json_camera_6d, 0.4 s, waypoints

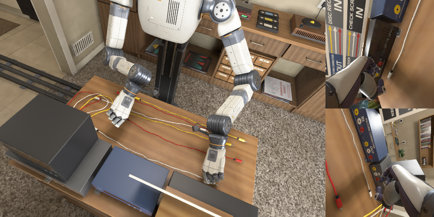R -204 45 788, -62 45 65, -7 79 -61, 5, tips 17 32 107, 18 61 108, 6 44 74, -10 40 66, -21 39 59. L 208 274 732, 36 79 50, 58 -61 54, 10, tips 18 -29 107, 18 -65 108, 6 -43 74, -10 -40 66, -22 -39 59. Camera 1572, 10 -60 -79
{"right": {"position": [-0.204, 0.045, 0.788], "rotation": [0.786, 0.419, 0.455, -0.066, 0.788, -0.612], "gripper": 0.005, "thumb": [0.017, 0.032, 0.107], "index": [0.018, 0.061, 0.108], "middle": [0.006, 0.044, 0.074], "ring": [-0.010, 0.040, 0.066], "little": [-0.021, 0.039, 0.059]}, "left": {"position": [0.208, 0.274, 0.732], "rotation": [-0.732, -0.091, 0.675, 0.577, -0.609, 0.544], "gripper": 0.010, "thumb": [0.018, -0.029, 0.107], "index": [0.018, -0.065, 0.108], "middle": [0.006, -0.043, 0.074], "ring": [-0.010, -0.040, 0.066], "little": [-0.022, -0.039, 0.059]}}

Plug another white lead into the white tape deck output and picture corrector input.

{"right": {"position": [-0.204, 0.045, 0.788], "rotation": [0.789, 0.412, 0.456, -0.057, 0.788, -0.613], "gripper": 0.005, "thumb": [0.017, 0.032, 0.106], "index": [0.018, 0.063, 0.108], "middle": [0.006, 0.044, 0.074], "ring": [-0.010, 0.041, 0.066], "little": [-0.021, 0.039, 0.059]}, "left": {"position": [0.208, 0.282, 0.738], "rotation": [-0.734, -0.089, 0.673, 0.576, -0.608, 0.547], "gripper": 0.010, "thumb": [0.018, -0.029, 0.107], "index": [0.018, -0.064, 0.107], "middle": [0.006, -0.044, 0.073], "ring": [-0.010, -0.040, 0.066], "little": [-0.022, -0.039, 0.059]}}
